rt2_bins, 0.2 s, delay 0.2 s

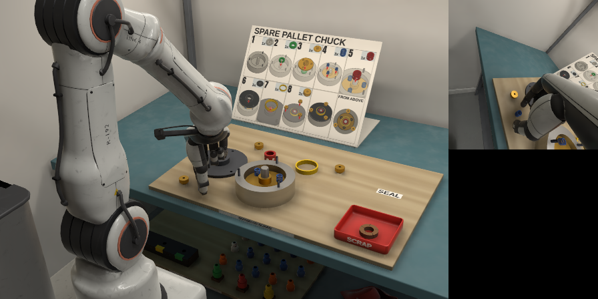R 484 110 41, 0 0 -100, 74 68 -1, 22, tips 21 36 177, 22 96 178, 9 62 106, -14 57 94, -31 55 85. Base. Camera -450 -595 776, 72 49 -49, 53 -85 -6

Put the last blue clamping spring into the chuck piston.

0 128 129 127 128 128 128 214 128 128 128 128 128 128 128 128 128 128 128 128 128 128 128 128 128 128
